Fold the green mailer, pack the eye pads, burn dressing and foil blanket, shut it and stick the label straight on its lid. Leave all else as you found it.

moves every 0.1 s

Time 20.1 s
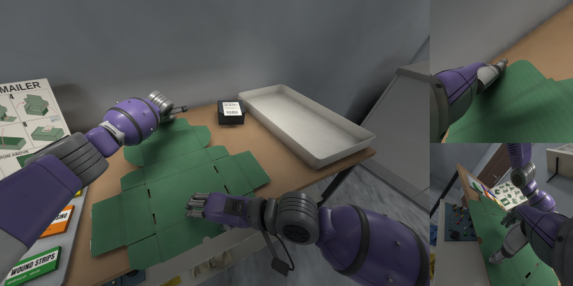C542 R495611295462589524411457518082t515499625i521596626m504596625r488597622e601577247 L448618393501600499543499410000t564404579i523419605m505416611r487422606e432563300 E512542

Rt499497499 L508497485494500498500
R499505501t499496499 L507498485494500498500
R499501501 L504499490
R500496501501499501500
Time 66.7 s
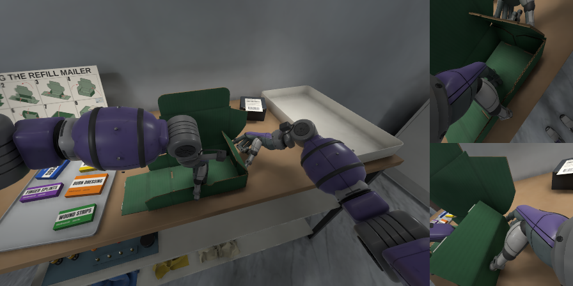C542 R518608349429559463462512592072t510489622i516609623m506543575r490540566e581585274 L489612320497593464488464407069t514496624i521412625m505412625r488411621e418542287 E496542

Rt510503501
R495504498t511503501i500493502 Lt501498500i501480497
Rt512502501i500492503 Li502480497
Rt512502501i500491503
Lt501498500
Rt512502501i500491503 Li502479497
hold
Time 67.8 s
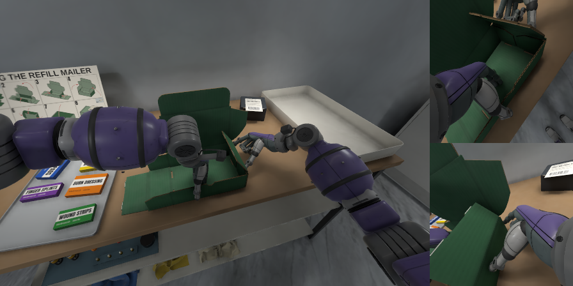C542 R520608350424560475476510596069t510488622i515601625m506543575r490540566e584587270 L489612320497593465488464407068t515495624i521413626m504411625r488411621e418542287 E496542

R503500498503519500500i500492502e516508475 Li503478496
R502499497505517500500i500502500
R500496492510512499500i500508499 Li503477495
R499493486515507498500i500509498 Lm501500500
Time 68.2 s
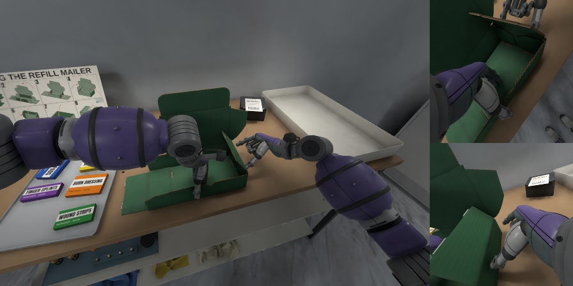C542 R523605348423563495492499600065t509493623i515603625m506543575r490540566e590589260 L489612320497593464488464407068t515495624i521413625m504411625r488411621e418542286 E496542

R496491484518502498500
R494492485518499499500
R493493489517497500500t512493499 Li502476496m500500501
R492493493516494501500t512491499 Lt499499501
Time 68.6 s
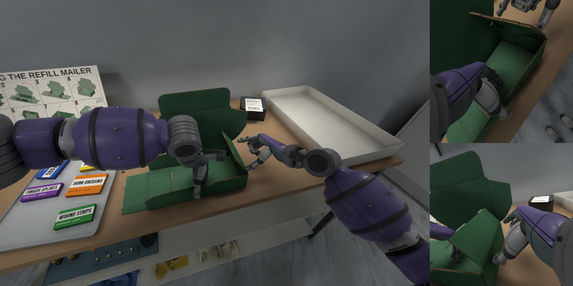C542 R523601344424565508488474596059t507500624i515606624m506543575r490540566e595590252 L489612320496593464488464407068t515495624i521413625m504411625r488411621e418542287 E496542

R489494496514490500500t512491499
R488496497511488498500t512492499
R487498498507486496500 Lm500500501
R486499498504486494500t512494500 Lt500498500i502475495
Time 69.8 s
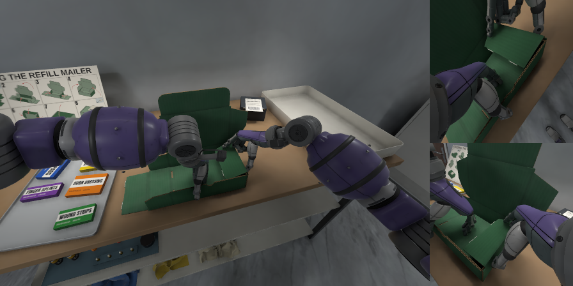C542 R516603342460591488445487583066t508494622i516607623m506543575r490540566e592580270 L489612320496593464488464407068t515494624i521412625m504411625r488411621e418542287 E496542

R495509499496502487500t514497501
R496507499i499497501
Rt515498501 Lt500500501
Ri499497501 Li502473494
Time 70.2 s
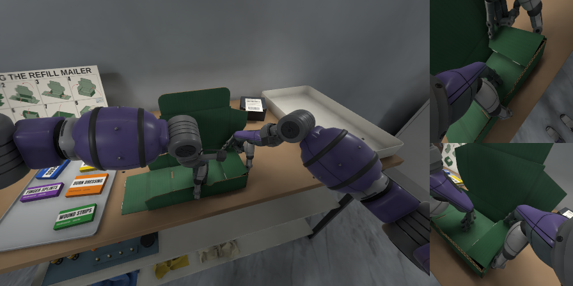C542 R516604342470594486445495583067t508493623i516607623m506543575r490540566e591578274 L489612320496593464488464407068t515495624i521412625m504412625r488411621e418542287 E496542

Ri499497501
Rt515498500
hold
Ri499497501
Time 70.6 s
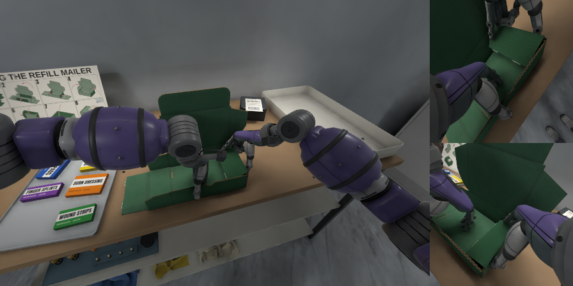C542 R516604342470594486445495583067t509493622i516606623m506543575r490540566e591578274 L489612320496593464488464407069t515495625i521412625m504412625r488411621e418542287 E496542

Lm500499500
Ri499496501
Li502472494
Lt500498500
hold
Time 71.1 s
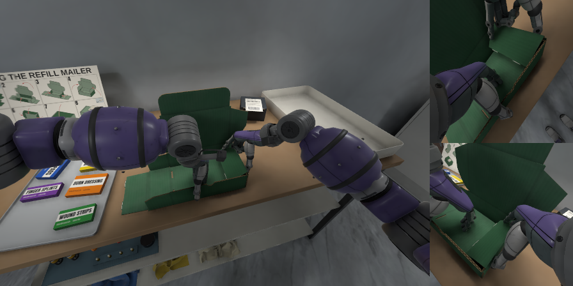C542 R516604342470594486445495583067t509493622i515606623m506543575r490540566e591578274 L489612320496593464488464407068t515495625i521412626m504411625r488411621e418542287 E496542

hold
Li503473493
hold
Li503472493
hold
Ri499496501 Lt500500499
Lt500500499m500501500
hold
Ri499496501 Lt500500501i503472493
Lt500501501
Ri499494502
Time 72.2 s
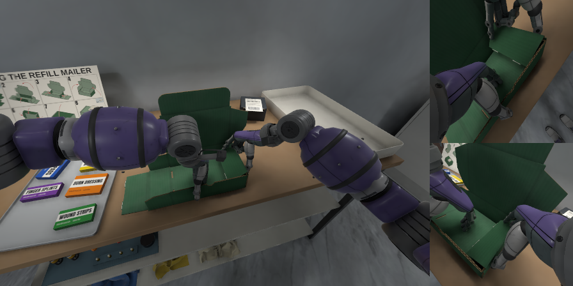C542 R516604342470594486445495583067t509493622i515606623m506543575r490540566e591578274 L489612320497593464488464407068t515495624i521412625m504412625r488411621e418542287 E496542

Ri499493502 Lm500499500
Ri500492502
Ri500492502 Lt500499500
Ri500493502
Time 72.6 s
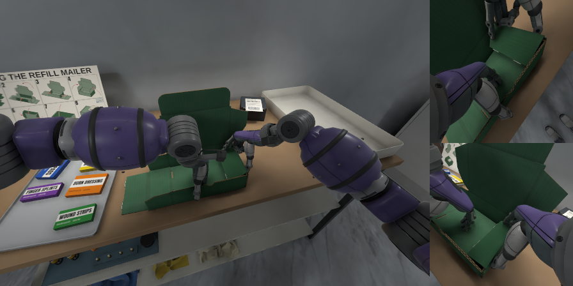C542 R516604342470594486445495583065t509493622i515602625m506543575r490540566e591578274 L489612320497593464488464407069t515496625i521411625m504412625r488411621e418542287 E496542

Ri499493502
R497505499499501500500t508512503i499489501 Lt500499500
R496505498499499499500t507517503i500486501 Li503473494
R496505498500498499500t507517502i500489500
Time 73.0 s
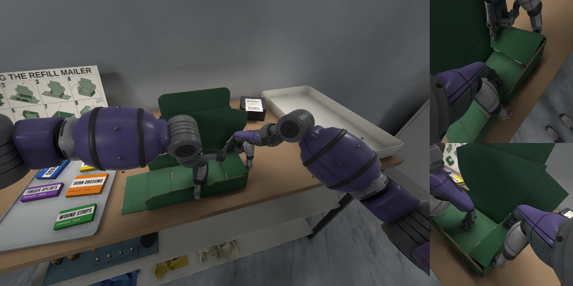C542 R516604341471595485443496582058t507495623i515593626m506543575r490540566e590578274 L489612320496593464488464407069t515495624i521411625m504411625r488411621e418542287 E496542

R496505499500498499500i500490500 Li503474494
R496505501500498499500t508514501i499490499
R496505501501497499500t508514502i499489500 Li503474495
R496505501501497499500i499495500 Li503475495
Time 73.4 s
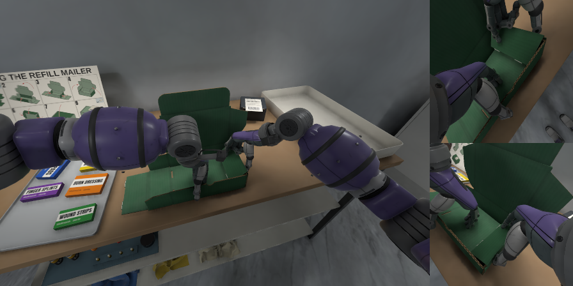C542 R516605341474595484439497579049t507499623i515584625m506543575r490540566e590577275 L489612320496593464488464407069t515495624i521411625m504411625r488411621e418542287 E496542

R497505502501497499500t508514501i500495500
R497505502501497499500i500495500
R497505502501497499500
R497504502501497499500t507514501
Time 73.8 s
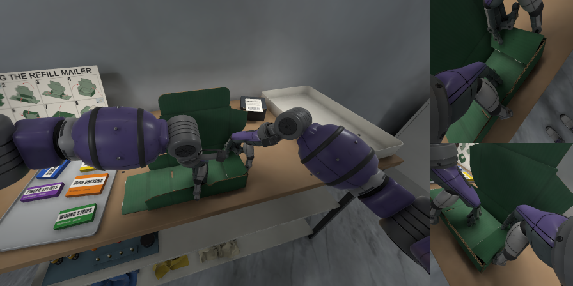C542 R516605340477596484434497575046t508501623i515581626m506543574r490540566e590577276 L489612320497593464488464407069t515495624i521411625m504411625r488411621e418542287 E496542

R497504502501497498500t507514501
R497504502501497498500t507514501
R497504502501497499500t506514501
R498503502501497499500
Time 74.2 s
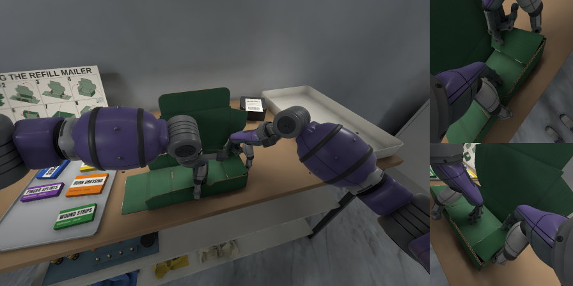C542 R516605340481597485430497572045t509501623i515579626m506543574r490540566e589576277 L489612320497593464488464407069t515495624i521411625m504411625r488411621e418542287 E496542

R498503502501496499500t505508501i500494499
R498503502501496499500t506520500i502483497m500500497r500500498
R498503502501496499500t506531498i503472493r500500497 Li503475494
R499503502501497498500t506535497i503474493m500500497
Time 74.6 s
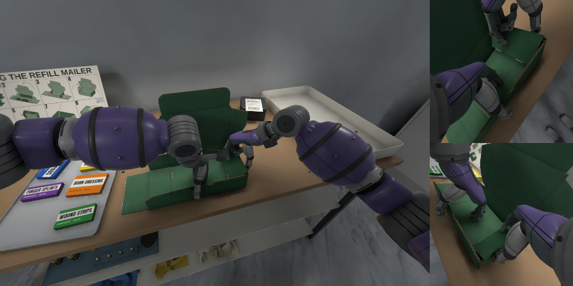C542 R516605340484598485426498567033t510506624i517566623m506544572r490540564e589576277 L489612320497593464488464407069t515495624i521411625m504411625r488411621e418542287 E496542

R498503502501497499500t507534495i502480494m500500497r500500497
R496502502501496499500t507526496i500493498m500500497r500500497 Li503476495
R495502502501496499500t508515498i499503502m500500497 L500513499496500501500
R495502503501497499500t508509499i499508503m500500497r500500497
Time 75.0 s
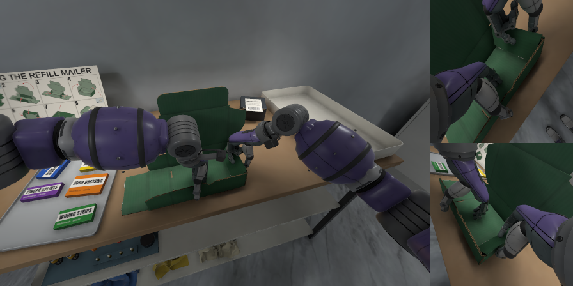C542 R516605339487598486422499563017t508516624i518552620m506544569r490540561e589575278 L488612320497593465489464407069t515495624i520410625m504411625r488411621e418542287 E496542

Rt507506500i498511504m500500497
Rt507504500i498510503m500500497r500501497 Li504478496
R497502502t507504501i498508502m500501498
Rt507503501i499506501m500501500r500501500
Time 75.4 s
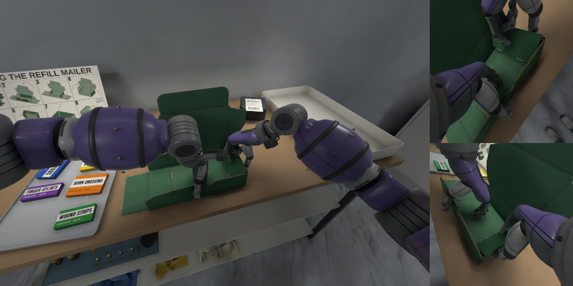C542 R516605339488598487421499562027t508512624i516564624m506544565r490541558e588575278 L489612320497594465489465407069t515495624i520411625m504411625r488411621e418542287 E496542

Rt507503501m500500502r500500502 Li504478496
Rt508503501i500503501m500499504r500500503 Li504479496
Ri500502501m500499504r500499504
Rt508503500i500502500m500500503
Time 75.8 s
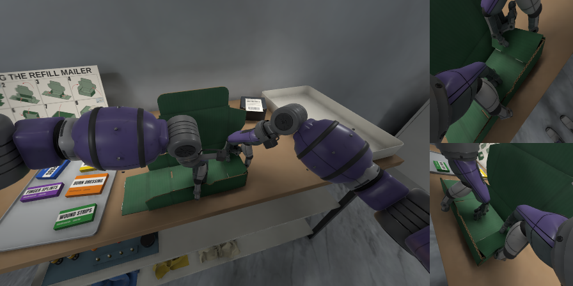C542 R515605339488598487421498562030t508510624i516568625m506543568r490541560e588575278 L489612320497594465489465407069t515495624i521411625m504411625r488411621e418542287 E496542

Rm500500503r500500503
R498502501500497500500t507508500i500496499r500500502
R496502501502491499500t507519499i501486497m500500499r500501500 Li505479497
R495503500503486499500t508530496i503476493m500500497r500500497
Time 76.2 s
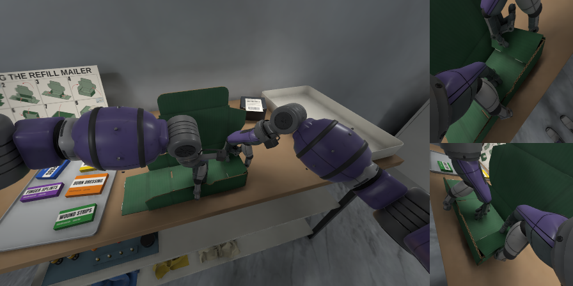C542 R515605339489599487418498557029t508511624i516566624m506543571r490541563e588575279 L489612320497594465489465407069t515495624i521411625m504411625r488411621e418542287 E496542

R496503501503484498500t508533494i503476491
R497503503503484498500t508536492i502482493m500500497r500500497 L500513497i505479496
R496503504503484499500t507536491i501492497m500500497r500501497
R497503504503483500500t507535491i501495499m500500497 Li505480495
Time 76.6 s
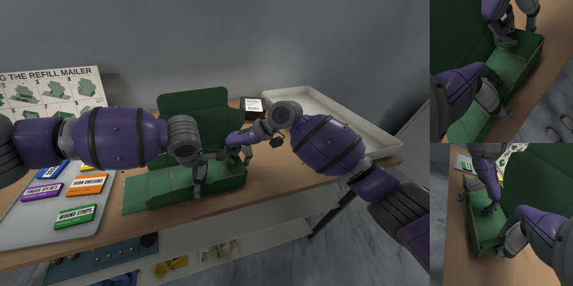C542 R515606339495599489407499537014t511517624i518548619m507543567r490541559e585573282 L488612320497594465489465407069t515495624i521410626m504411625r488411621e418542287 E496542

R498503504504483500500i501494498m500500497r500501497 Li505481495
R498503504504483500500t504532491m500501498
R499503504504483500500i501492496m500501498r500501498 Li505483497
R500503505503483499500t501529491
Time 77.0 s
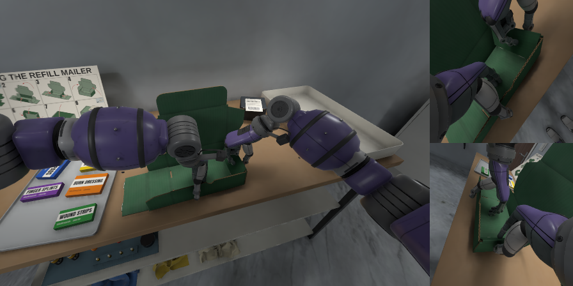C542 R516606339497600494401498513010t515521624i517550621m507544564r490542556e583572284 L488612320497594465490465407070t515495624i521408624m504411625r488411621e418542287 E496542

R501503505503483499500t500528491i502491496m500501499 Li505485498
R502503505503483500500t500531490i503485494
R503503505503483500500t499530491i503484494 Li505486498
R504503506503483500500t498529491i503482493 Li505487499
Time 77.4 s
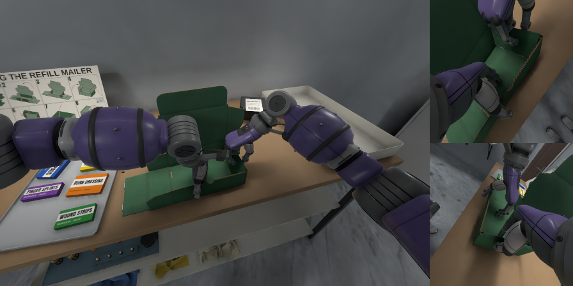C542 R517606340498600497401498489006t516527623i517551622m507545563r490543556e580570287 L488612321497594465490465407070t515495624i521408625m504411625r488411621e418542287 E496542

R505504506502483500500t497527491i504481491 Li505488499
R504505506502487500500i504479489 Li505489499
R504506506501497499500t495524491i504479489 Li505490499
R503507505500504499500 Li504491499
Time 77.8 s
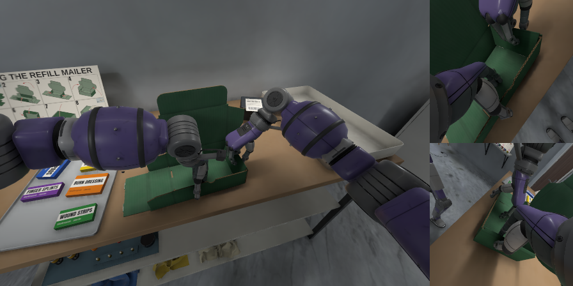C542 R518606340498600500404498473005t517529624i517553623m507545563r490543556e578569289 L489612321497594466489466407071t515495624i522407625m504411625r488411621e419542287 E496542

R503508505500507499500 Li504492499
R503509504500506499500
Rt494524491 Li503493499
Li503494499
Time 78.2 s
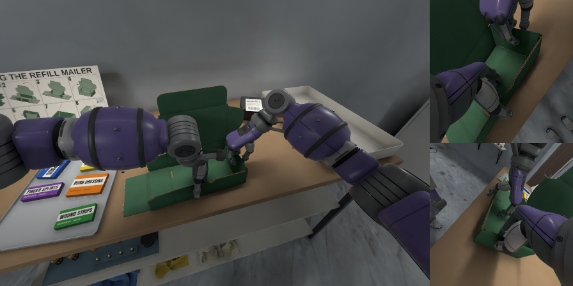C542 R518606341498600500402498481005t515529623i517552623m507545563r490543556e579570288 L489612321497594466489466407071t515495624i522407625m504411625r488411621e418542287 E496542

Rt493524491 Li503495499
Li502496499
Li502496500
Li502497500
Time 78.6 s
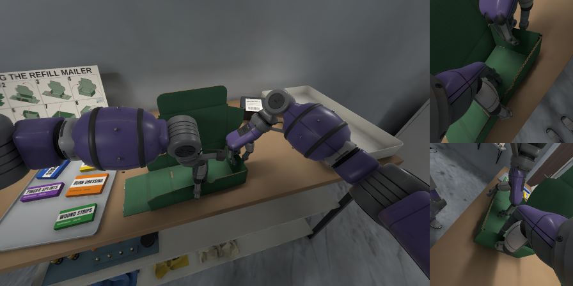C542 R518606340498600499402498481004t514529623i517552623m507545563r490543556e579570288 L489612321497594466489466407070t515495624i522408624m504411625r488411621e419542287 E496542

Rt494521492i503481490 L500511495t500498500i501502501m500502500r500502500
Rt493518493i503483492 L500503494t500496500i500505501m500501500
Rt494516494i502485493 L501491494t500490500i499510501m500503500
Rt495515495i502487494 L501471496t500484500i499515501m500504500
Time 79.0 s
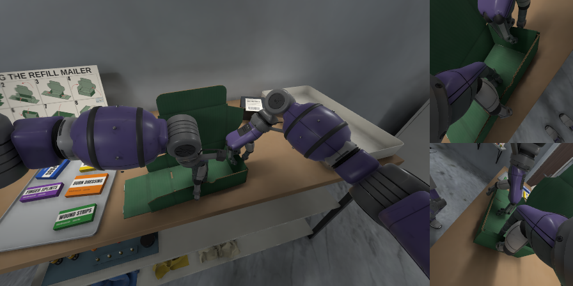C542 R518606340498600500402498481004t510529623i517552623m507545563r490543556e579569287 L489611319496593463489463408064t515491625i522412625m504412625r488412621e418541286 E496542

Rt497513496i502488495 L502452499t500502500i499502500m500501500
Ri500490496 L508454497504501500500e500474501
Rt498512497 L517465496512502499500e503479502
L523482496516502498500e508489504
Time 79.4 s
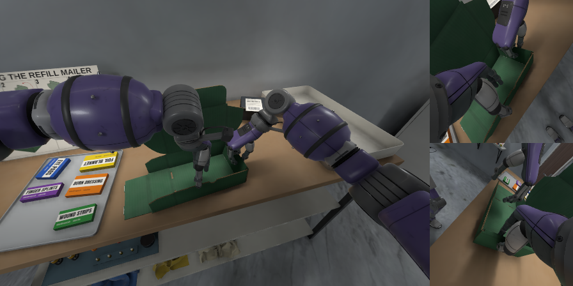C542 R518606341498600500402498481004t509529623i518552623m507545563r490543556e579570287 L492593318496595470488470406062t515491625i521414625m504414625r488413621e418532287 E496542

Re503499500 L526494496518502497500
L527501495519502496500
Ri501491496 L527502494520502496500
Rt499511497 L527503494519502497500
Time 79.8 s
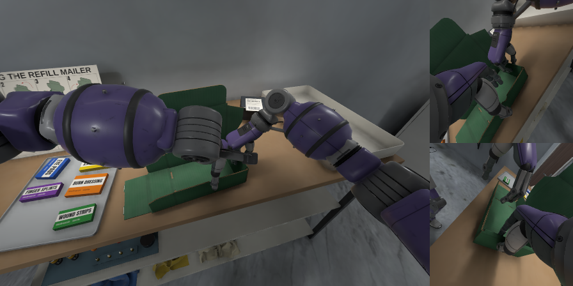C542 R518606341498600500402498481004t509529623i518552623m507545563r490543556e579568288 L501592317500600493485493401064t515492625i521414625m504414625r488413621e423533289 E496542

L528503495519502497500
L531506498518502497500
L534509500515502497500e534512508
L534512504509501498500e535510507
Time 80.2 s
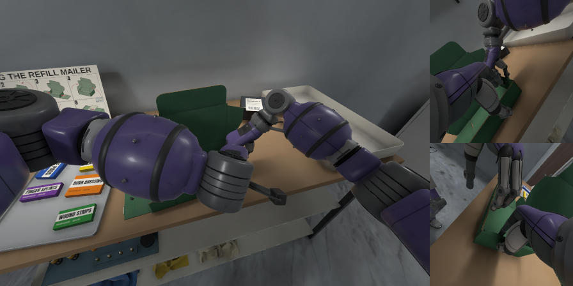C542 R518606341499600500402498481004t509529623i517552623m507545563r490543556e579568288 L516594317504597522482522404064t515493625i521414625m504414625r488413621e435538293 E496542

L531513507
L520510506
L508504503
hold
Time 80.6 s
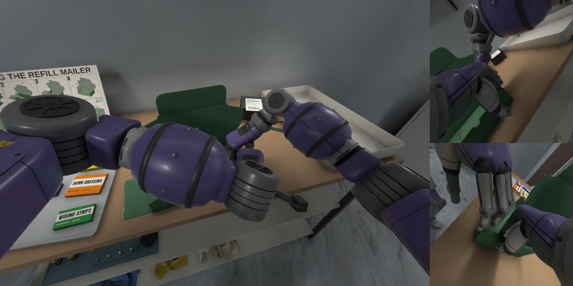C542 R518606340498600500402498481004t509529623i517552623m507545563r490543556e579568288 L524597319505597525482525405064t515493625i521414625m504414625r488413621e444540294 E496542

hold
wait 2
L500501502
hold
hold
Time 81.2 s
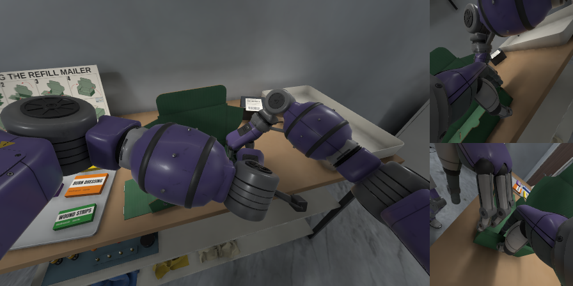C542 R518606341498600500402498481004t509529623i517552623m507545563r490543556e579568288 L524597319505597525482525405064t515493625i521414625m504414625r488413621e444541294 E496542

L500501501
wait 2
L503504508501496500500
L506508513501492500500
L506511510
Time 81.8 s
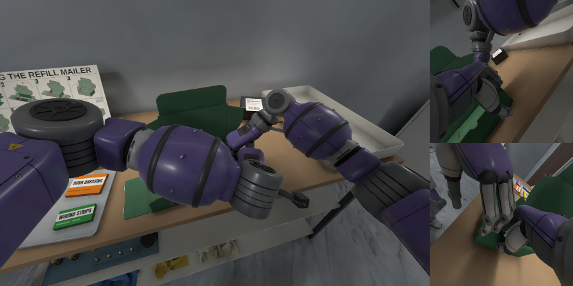C542 R518606341499600500402498481004t509529623i517552623m507545563r490543556e580568288 L525599321504596526487526404064t515493625i521414625m504414625r488413621e447542294 E496542

L501511502500498500500
L496511498
L493511496
L492512496e496503499
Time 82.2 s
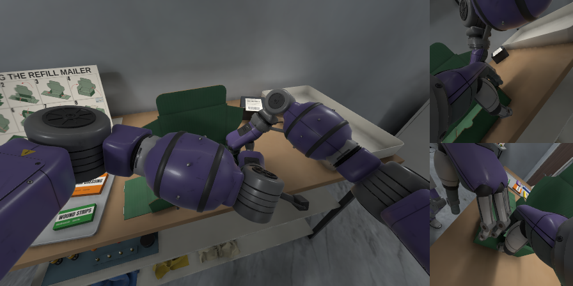C542 R518606341498600500402498481004t509529623i517552623m507545563r490543556e579569288 L525602321504596527488528405067t515493625i521414625m506408625r488413621e447545294 E496542

L492513496m498507501
L493513497m497511501
L495514499m495512501
Ri502489496 L496513500m495514501
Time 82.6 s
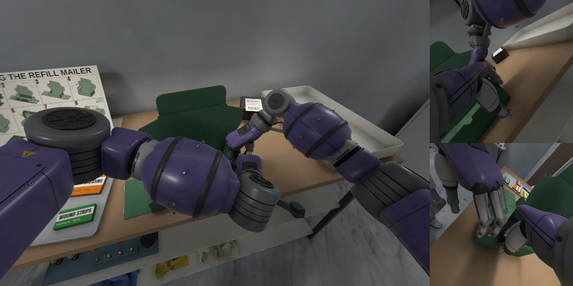C542 R518606341498600500402498481004t509530623i517552623m507545563r490543556e579569288 L525603321504595530487530405069t515493625i521414625m508403624r488413621e447545294 E496542

Lm495516501
Lm496517501
Lm496519501
Lm496520501
L495506502m495522501
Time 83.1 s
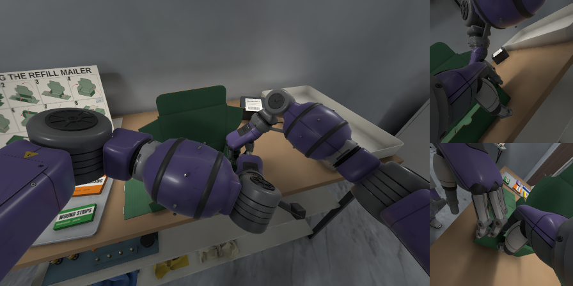C542 R518606341498600500402498481004t509530623i517552623m507545563r490543556e579569288 L525603321504595530487531406069t515493625i521414625m507403624r488413621e447546294 E496542

L496499505m495524500
L496495506m495526499
Rt499509497i501491496 L497493504m497522498
L502491503m498518497
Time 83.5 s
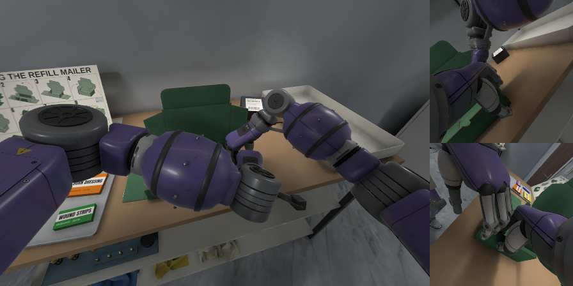C542 R518606340498600499402498481004t510530623i517552623m507545563r490543556e579569287 L525601322503596528487528405063t515493625i521414625m503416626r488413621e446544294 E496542

L506489503m499512497e507491501
L506492503m499503499
Ri502488495 L503497502m501489502
Lm500484502
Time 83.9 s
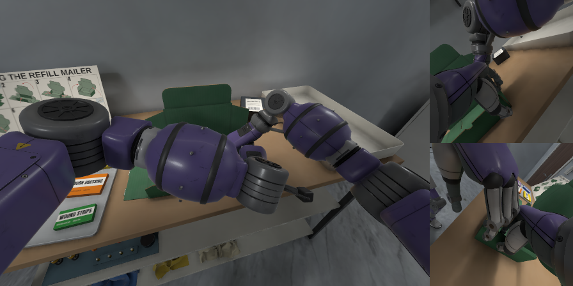C542 R518607341498600500402498481004t510530623i517553623m507545563r490543556e579569288 L526598323503596526489526404057t515493625i521414625m502429624r488413621e448542294 E496542

Lm500486501
L500501500m501493500
L497502499500504500500m501496500
L493504498500509500500m502497500
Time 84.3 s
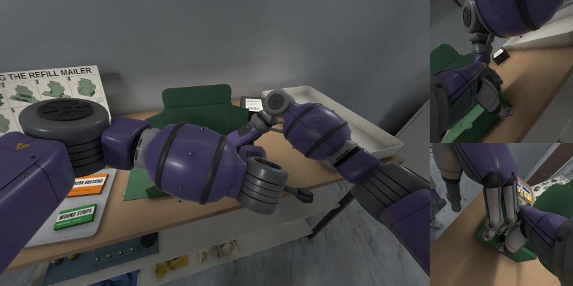C542 R518607341498600500402498481004t510530623i517552623m507545563r490543556e579569288 L526598323504596526487526404063t515493625i521414625m503415625r488413621e447542294 E496542

L490504497500512500500m501498500
L491505497499512500500
L495507497499507500500
L497510498
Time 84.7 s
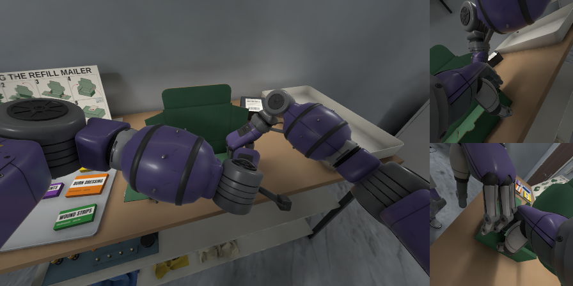C542 R518607341499600500402498481004t510529623i517552623m507545563r490543556e579569288 L523600321507597525473526407064t515493625i521414625m504413625r488413621e439542293 E496542

L496510497
L493510497m500501500e495503499
L491511497m499504500e495503499
L491513498m498507501e495505499
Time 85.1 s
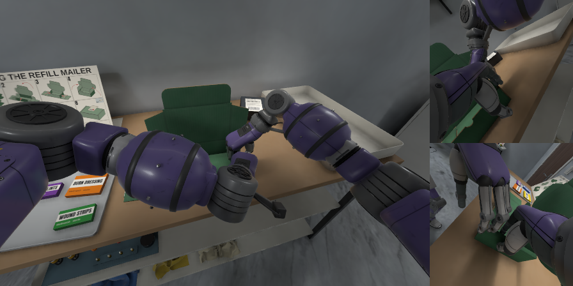C542 R518607341498600500402498481004t510530623i517552623m507545563r490543556e579569288 L522602320508596526472528408068t515493625i521414625m506406624r488413621e438542293 E496542

L492515499498499501500m498510501e497506499
L494516499
L494516499m497514501
L495517499m495516501
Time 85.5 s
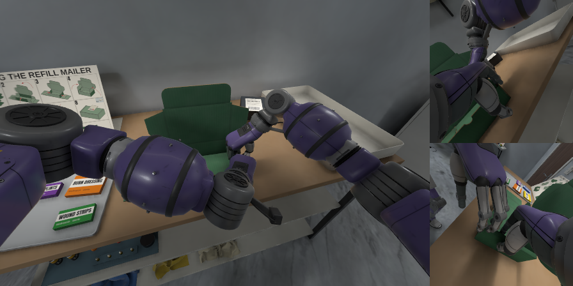C542 R518606341498600500402498481004t509530622i517552623m507545563r490543556e579569288 L521603319509595529471530409070t515493624i521414625m507402624r488413621e437543293 E496542

Lm495520501
L495516500m495523501
Lm496525501
Lm496526501
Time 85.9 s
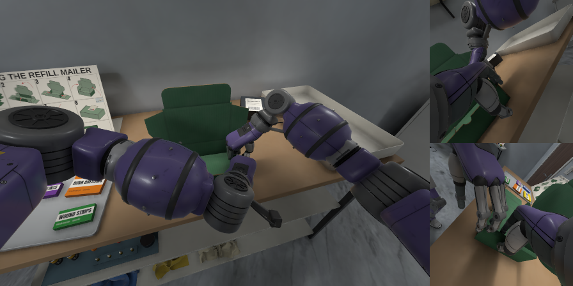C542 R518606341498600500402498481004t509530622i517552623m507545563r490543556e579569288 L521603319509595530471531410070t515493624i521414625m506402624r488413621e437544293 E496542

L494515501m496528500
L494511502m496530500
L495507503m496529499
L495503504m496531498
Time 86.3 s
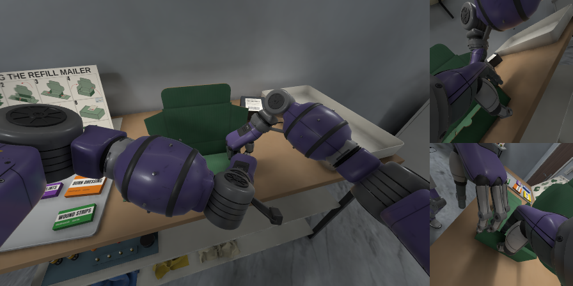C542 R518606340498600500402498481003t509530622i517552623m507545563r490543556e579569288 L521602320509595529471531409067t515493624i521414625m505408626r488413621e437543293 E496542

L495500504m497531497
Ri502490496 L496497504m498528496
L498495503
L500492502m500517495e503491501
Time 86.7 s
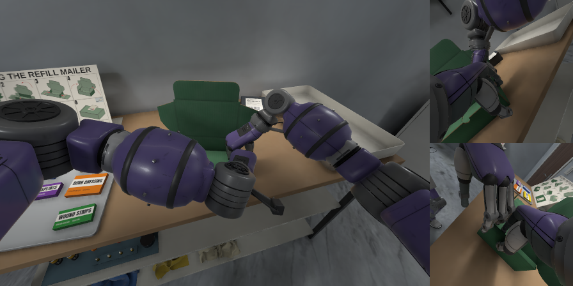C542 R518606340498600500402498481004t511530623i517553624m507545563r490543556e579569287 L521600321507596526472527408054t515493624i521414625m502435623r488413621e437541293 E496542

Rt497508498i502487495 L504489502m500506498
Ri502486494 L505492501m500488503
Lm501484503
Lm501484503
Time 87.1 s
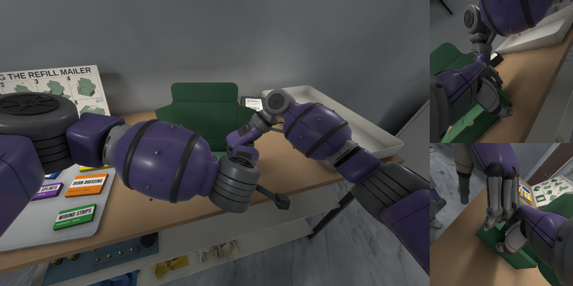C542 R518606341499600500402498481005t511529623i517552623m507545563r490543556e579569287 L522597321507597525473526407058t515493625i521414625m503425625r488413621e438539293 E496542

Rt497511497i502488495 Lm502486501
R502505501500500500500 L500501501500501500500
L497502501500505500500
L493504500500510500500
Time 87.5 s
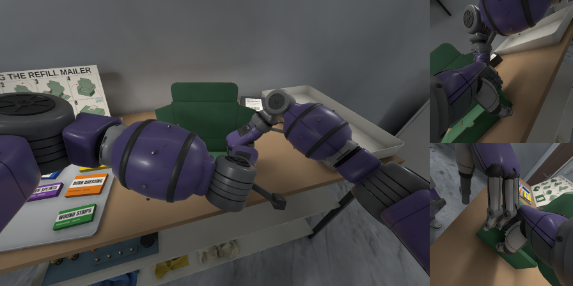C542 R518606341498600500402498481004t511529623i517552623m507545563r490543556e579569287 L521598321508597525469526409064t515493625i521414625m504414625r488413621e437539293 E496542

L490505500500513500500
L490505500500513500500
L493507500499508500500
L496510498499504500500
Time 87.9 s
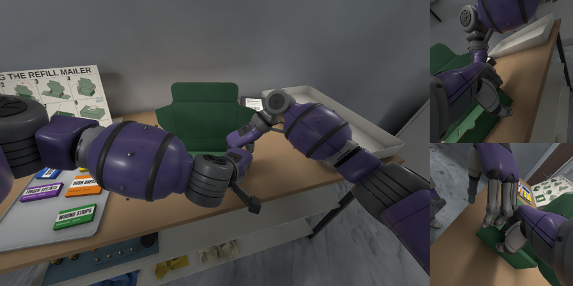C542 R518606341498600500402498481004t511529623i517552623m507545563r490543556e580569287 L518600321512597523455526414064t515493625i521414625m504413625r488413621e428539291 E496542

L496510498e496503498
L493512497e495504498
R501505501 L492514498e495506498
L492516499m499505501e496508498
